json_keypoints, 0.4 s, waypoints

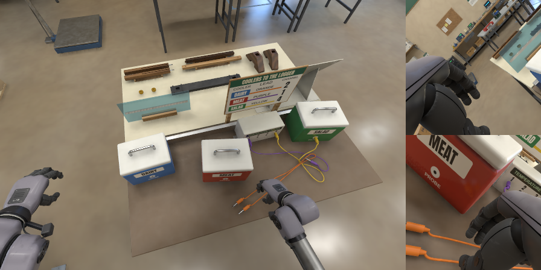R 320 -307 853, -4 7 -100, 100 0 -4, 24, tips 15 27 124, 22 67 125, 5 66 125, -11 40 66, -27 38 60. L 490 394 1075, 38 8 -92, -92 17 -36, 40, tips 15 -19 124, 23 -75 126, 5 -74 125, -13 -75 122, -34 -75 110. Base. Head -15 60. Camera 224 -17 1659, 48 -13 -87, -26 -97 0
{"right": {"points": [324.8, -316.3, 972.4, 297.8, -307.4, 853.7, 342.3, -307.2, 851.9], "thumb": [15.2, 27.1, 124.2], "index": [22.2, 66.7, 124.9], "middle": [5.0, 66.4, 125.1], "ring": [-11.3, 40.4, 66.0], "little": [-27.1, 37.9, 59.7]}, "left": {"points": [444.4, 384.6, 1185.7, 462.1, 399.6, 1064.2, 517.3, 389.3, 1085.9], "thumb": [14.8, -19.1, 124.3], "index": [23.0, -74.5, 125.6], "middle": [5.0, -74.0, 125.3], "ring": [-13.2, -74.6, 121.8], "little": [-34.0, -75.2, 109.6]}, "base": [0.0, 0.0, 0.000], "head": [-0.261, 1.048]}

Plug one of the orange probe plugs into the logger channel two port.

{"right": {"points": [345.4, -250.3, 952.5, 317.7, -249.2, 833.7, 359.2, -234.4, 832.4], "thumb": [15.1, 27.2, 123.9], "index": [22.0, 66.7, 124.9], "middle": [5.0, 66.4, 125.0], "ring": [-11.4, 40.4, 66.1], "little": [-27.4, 37.9, 59.7]}, "left": {"points": [444.5, 384.8, 1185.7, 462.2, 399.7, 1064.1, 517.5, 389.3, 1085.8], "thumb": [15.1, -19.3, 124.2], "index": [23.2, -73.9, 125.8], "middle": [5.0, -73.7, 124.8], "ring": [-13.6, -74.3, 121.8], "little": [-34.3, -75.4, 109.5]}}
